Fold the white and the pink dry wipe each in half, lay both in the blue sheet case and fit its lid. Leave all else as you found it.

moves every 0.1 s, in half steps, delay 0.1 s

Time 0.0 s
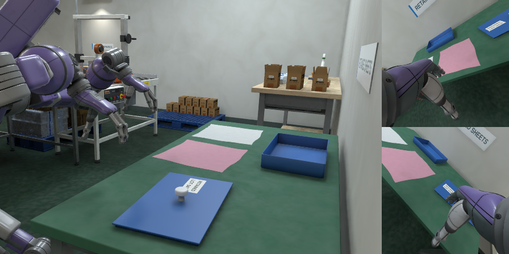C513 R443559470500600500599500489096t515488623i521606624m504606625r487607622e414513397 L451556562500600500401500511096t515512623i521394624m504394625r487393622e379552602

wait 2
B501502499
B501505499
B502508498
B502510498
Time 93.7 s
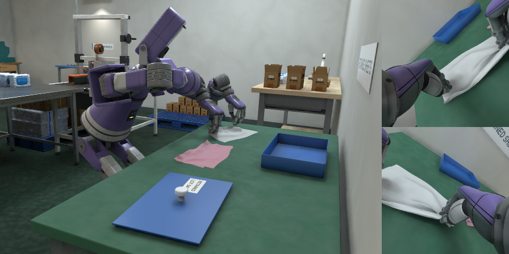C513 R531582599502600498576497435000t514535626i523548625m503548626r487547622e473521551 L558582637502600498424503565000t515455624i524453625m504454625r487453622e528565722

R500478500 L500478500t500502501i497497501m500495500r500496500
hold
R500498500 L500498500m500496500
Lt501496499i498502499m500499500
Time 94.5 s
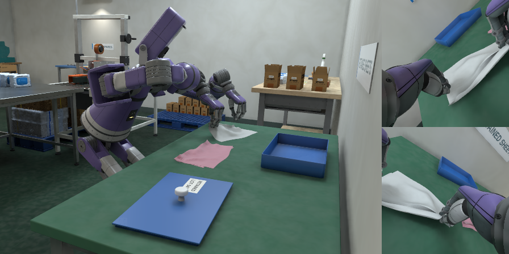C513 R531577599503600498576497435000t514535626i523548625m503548626r487547622e472519551 L558577637502600498424503565000t514457624i521449626m504450625r487449622e529564720

hold
Lt501497499i500502499
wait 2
Li499503499
L499502502t501499499i499501500m500500499r500499500
L494506501t501507500i500494501m500493501r500492500
L490508502498500499500t501516500i501485501m500488500r500483501
L490508502t501519500i501482500m500485500r500486500
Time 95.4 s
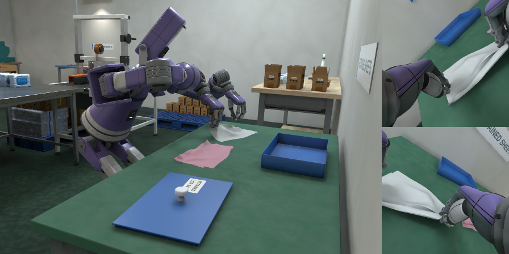C513 R531577599503600498576497435000t514535626i523548625m503548626r487547622e472519551 L557578637502600498424503565000t514460624i521446626m504446625r487445622e529564721

L490508502497500497500i500485499m500486500r500490499
L490510502t500507500i499493499r500494499
L489510504
L489508501498500499500
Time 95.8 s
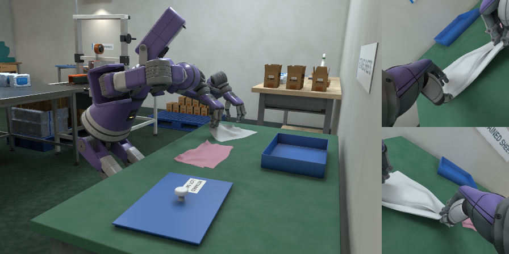C513 R531577599503600498576497435000t514535626i523548625m503548626r487547622e472519551 L555580637504600497424505565032t515477624i521429626m504430625r487431621e527565723

L492508501
hold
hold
hold
L500512500
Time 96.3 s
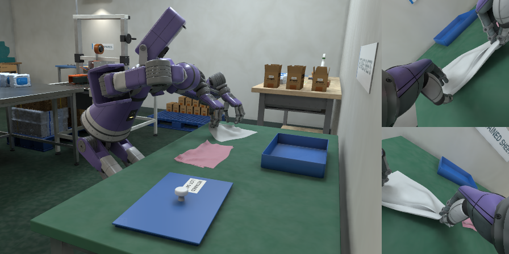C513 R531577599503600498576497435000t514535626i523548625m503548626r487547622e472519551 L554581638504600496424506565033t515477624i521429626m504430625r487430621e526565724

L500524500
L500528500
L500524500
L500520500
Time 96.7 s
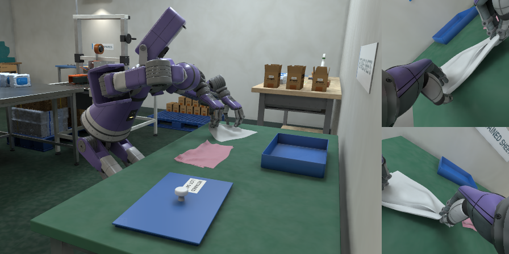C513 R531577599503600498576497435000t514535626i523548625m503548626r487547622e472519551 L554585638504600496424506565033t515477624i521429626m504430625r487430621e525566725

L500516500
L500510500
hold
L500506500
hold
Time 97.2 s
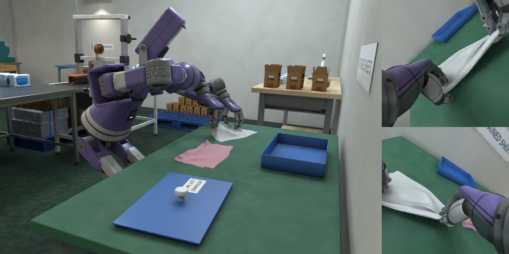C513 R531577599503600498576497435000t514535626i523548625m503548626r487547622e472519551 L554587638504600496424506565032t515477624i521429626m504430625r487430621e524567726

Lt500497500i500503500m500503500r500502500
L503504497t500495500i500506500m500505500r500505500
L507504495m500505500
L508504493t500494500i500506500m500505500r500505500
R501500498 L508504493i500506500m500505500r500505500
L508504493t500493500i500506500m500505500r500505500
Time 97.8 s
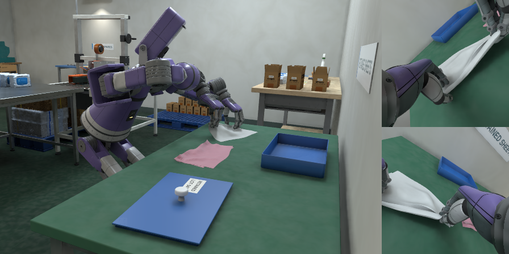C513 R531577599503600498576497435000t514535626i523548625m503548626r487547622e472519551 L555587637504600496425505565027t515477625i521435626m504435625r487435621e524567725

L508504493t500492500i500506500m500506500r500505500
L508506493t500491499i500506500m500506500r500505500
L509506492t500489499i500506500m500506500r500505500
L511506493t501488499i500506500m500506500r500505500
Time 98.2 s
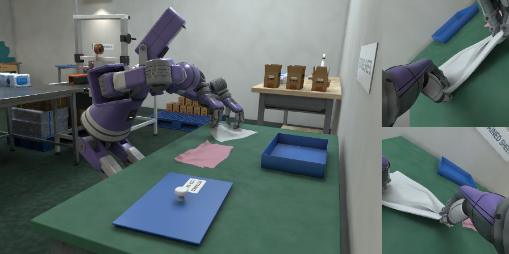C513 R531577599503600498576497435000t514535626i523548625m503548626r487547622e472519551 L556587636504600496425505565018t514475626i521443626m504442626r487441621e525568724

L511506493i500507500m500506500r500505500
Lt501490499i500507499m500506500r500505500
Lt500489498m500506499r500505500
Lt500488499i500503499r500505500
